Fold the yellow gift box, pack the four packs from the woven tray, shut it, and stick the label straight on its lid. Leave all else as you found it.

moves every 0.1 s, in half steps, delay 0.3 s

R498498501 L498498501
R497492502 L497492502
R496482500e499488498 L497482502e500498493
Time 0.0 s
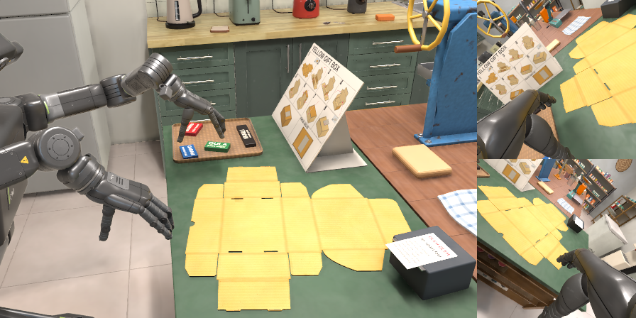C529 R447631420500600500598500520096t515488623i521606624m504606625r487607622l472604602e368583358 L468639537500600500402500480096t515512623i521394624m504394625r487393622l472396602e399623589

R494468501499500498500e498474497 L496468500499500498500e496492486
R494456501e496458498 L496454500e493480484
R496448500e497448502 L494448501e494470482
R498444501e495446503 L497446502502500499500e496466481
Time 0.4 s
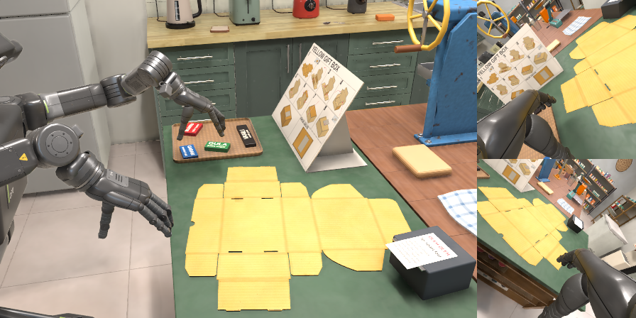C529 R447628420500600500598500520096t515488623i521606624m504606625r487607622l472604602e368582358 L468637537500600500402500480096t515512623i521394624m504394625r487393622l472396602e399623588

R499450503e497450502 L498452501e494466482
R499458503502500499500e497452502 L498458501e494468485
R498460501e496452500 L499460503e491466489
R497458502e497450502 L498460501e491464489
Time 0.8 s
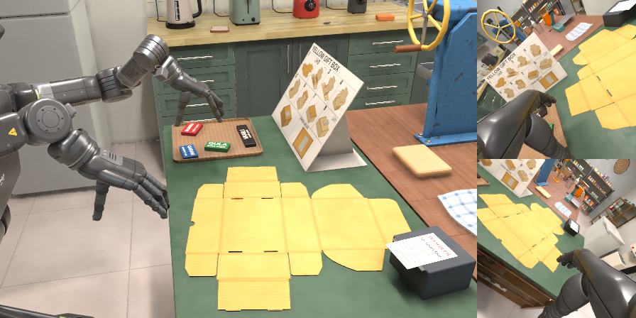C529 R447617420500600500598500520096t515488623i521606624m504606625r487607622l472604602e367572358 L468626536501600500402501480096t515512623i521394624m504394625r487393622l472396602e398617585

R497458502e499450503 L497458502e493464488
R498456501e499448503 L498456504e493464488
R499452503e499446503 L499456503e493462488
R499450503e500446504 L498452501e495460487
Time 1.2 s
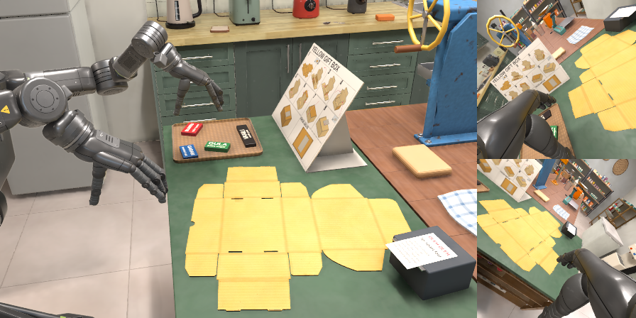C529 R447609420501600501598499520096t515488623i521606624m504606625r487607622l472604602e367561358 L468617536501600500402501480096t515512623i521394624m504394625r487393622l472396602e397610582

R499452503e500446504 L498454501498500501500e495460487
R498454501498500501500e500448504 L498456501e496462489
R498458501e499452503 L499460503e496466489
R498458504e501456502 L499460503e497468488
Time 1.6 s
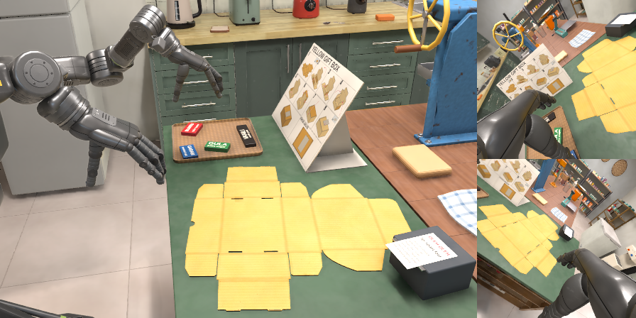C529 R447599420501600501598499520096t515488623i521606624m504606625r487607622l472604602e366550359 L468607536501600500402501480096t515512623i521394624m504394625r487393622l472396602e395601579

R498460504e501456502 L498462501e499472487
R499470503e503460501 L499470503e497478488
R498482501e503474498 L498482504e498490489
Le501502490
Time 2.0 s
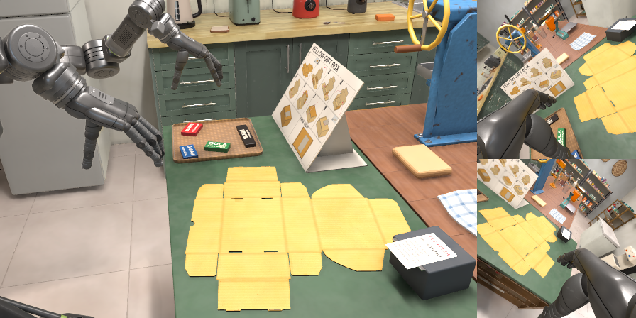C529 R447590420500600500598500520096t515488623i521606624m504606625r487607622l472604602e366539360 L468599536500600500402500480096t515512623i521394624m504394625r487393622l472396602e394594577

L498500501
hold
R498494504500500500500
hold
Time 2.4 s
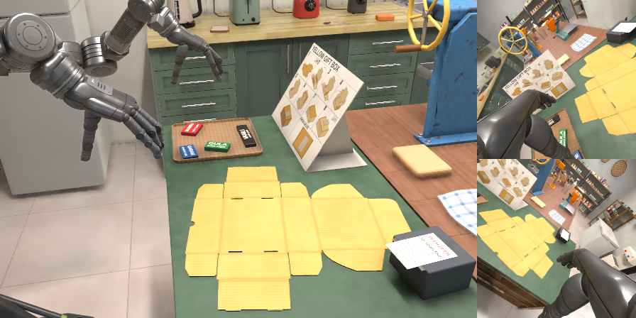C529 R447588420500600500598500520096t515488623i521606624m504606625r487607622l472604602e367534360 L468597537500600500402500480096t515512623i521394624m504394625r487393622l472396602e394592575

B502498497
B510492485
B522483467
L506500494501500502500 B532474451
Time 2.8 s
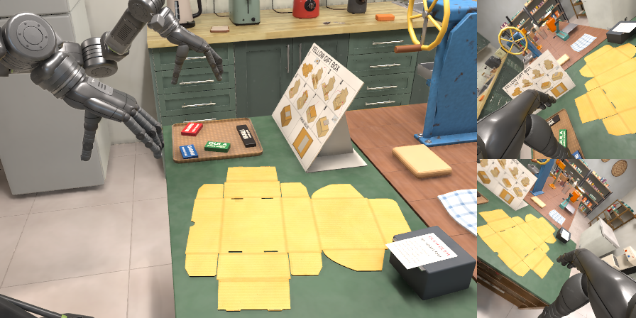C529 R447588420500600500598500520096t515488623i521606624m504606625r487607622l472604602e367534360 L469596536500600500402500480096t515512623i521394624m504394625r487393622l472396602e394592574

B538468442
B539466440
B536470446
B527477459
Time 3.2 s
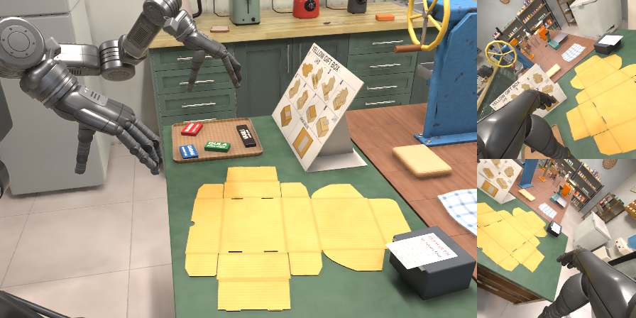C529 R451587403500600500600500509096t515488623i521606624m504606625r487607622l472604602e366534352 L484596516500600499400500491096t515512623i521394624m504394625r487393622l472396602e411592563

R485490509 B515488477
hold
hold
hold
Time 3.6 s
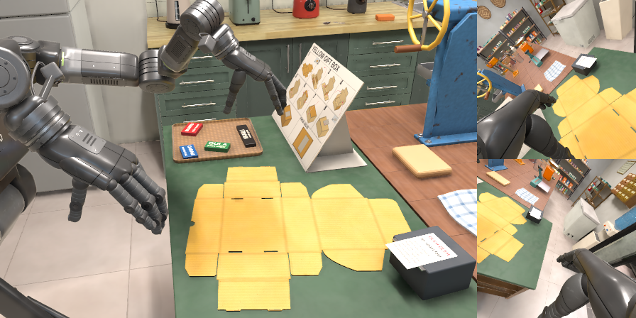C529 R456589374499600501600501495096t515488623i521606624m504606625r487607622l472604602e362534338 L506597481499600501400499506096t515512623i521394624m504394625r488393622l472396602e441592540

hold
hold
hold
hold
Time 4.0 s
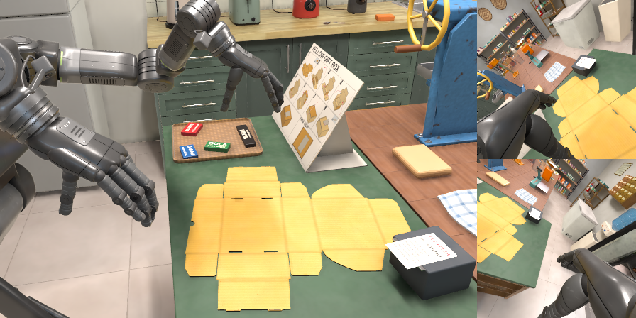C529 R453587377501600500600499494096t515488623i521606624m504606625r487607622l472604602e361533338 L503596484500600500400500506096t515512623i521394624m504394625r487393622l472396602e442592539

hold
hold
hold
hold
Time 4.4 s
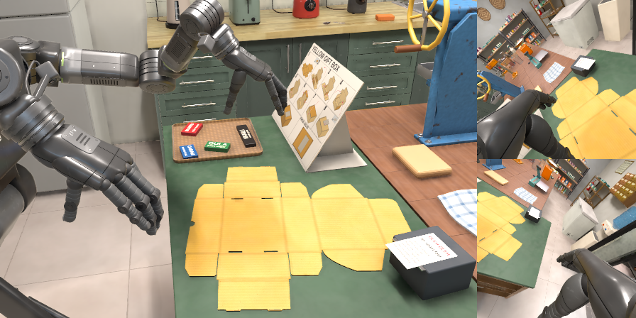C529 R455588375500600501600500494096t515488623i521606624m504606625r487607622l472604602e361534337 L505596482500600500400500506096t515512623i521394624m504394625r487393622l472396602e443592537

L503504501500504500500
L513514506498510501500
L524532516494520501500
L537548527488528500500
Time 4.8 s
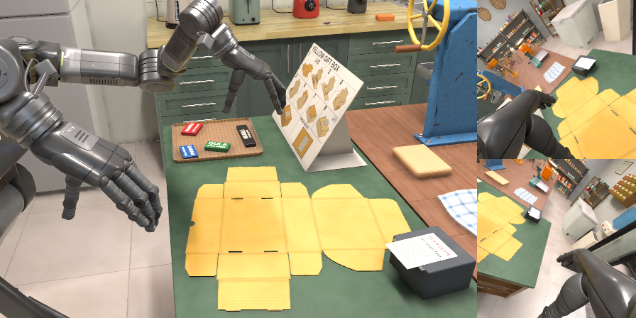C529 R454587375500600500600500494096t515488623i521606624m504606625r487607622l472604602e361534337 L505596482500600500400500506096t515512623i521394624m504394625r487393622l472396602e443592538

L546562538485534495500e479550527
L553570550485536486500e472558531
L557576561483532480500e467560534
L558576575485526474500e464556538
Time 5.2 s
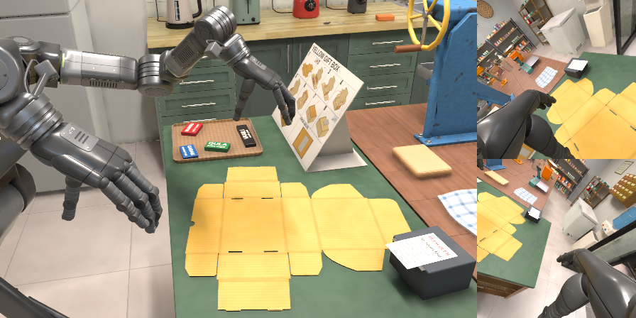C529 R454588375500600500600500494096t515488623i521606624m504606625r487607622l472604602e361534337 L511604485499600495403500522096t515512623i521394624m504394625r487393622l472396602e441596541

L555576588489518469500e460552538
L547570595494510466500e460546535
L537558594498504469500e465538530
L527548581502498476500
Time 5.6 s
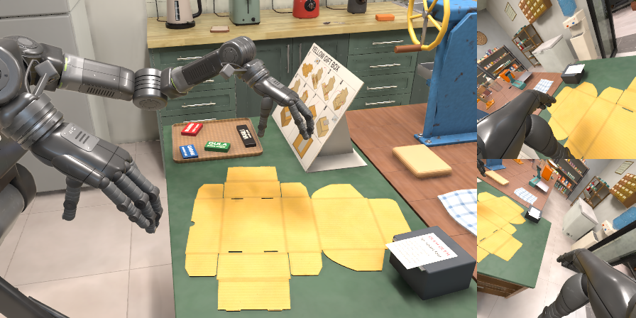C529 R454588375500600500600500494096t515488623i521606624m504606625r487607622l472604602e361534337 L524621498511598483411518543096t515512623i521394624m504394625r487393622l472396602e434608548

L516530558503496482500
L507514531
hold
L498498501
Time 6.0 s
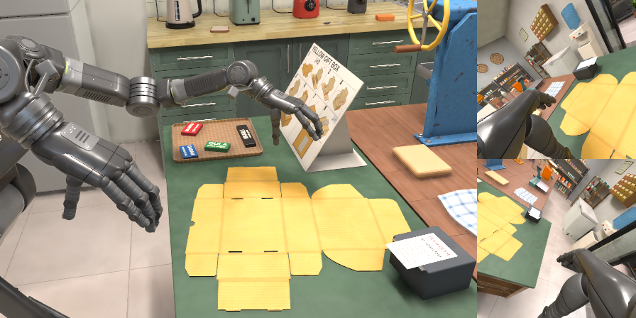C529 R454588375500600500600500494096t515488623i521606624m504606625r487607622l472604602e361534337 L533633516530594482417535544096t515512623i521394624m504394625r487393622l472396602e427616554

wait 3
L498498501499500498500
L498496501
hold
hold
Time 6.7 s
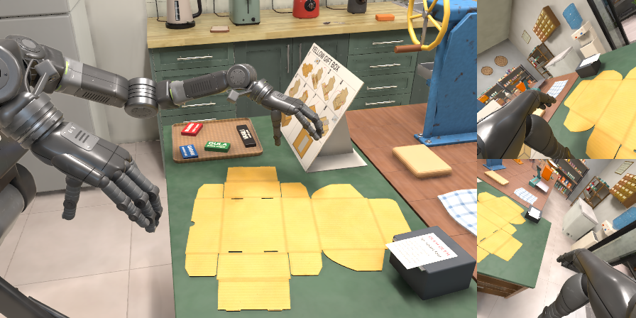C529 R454587375500600500600500494096t515488623i521606624m504606625r487607622l472604602e361534337 L534634519532593482418537544096t515512623i521394624m504394625r487393622l472396602e426617555

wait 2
R498498497
R499500491502502499500
R501504483505504497500
R501506474507504496500
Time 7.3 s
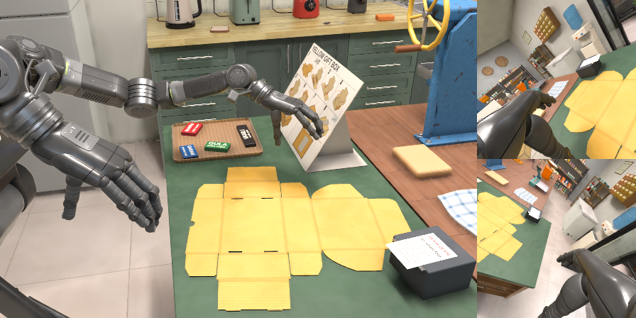C529 R454588375500600500600500494096t515488623i521606624m504606625r487607622l472604602e361534337 L534634519533593482418538543096t515512623i521394624m504394625r487393622l472396602e425617555

R501510467509504495500 L497496499
R503516461510504494500
R506524459513506495500
R507532461514506496500
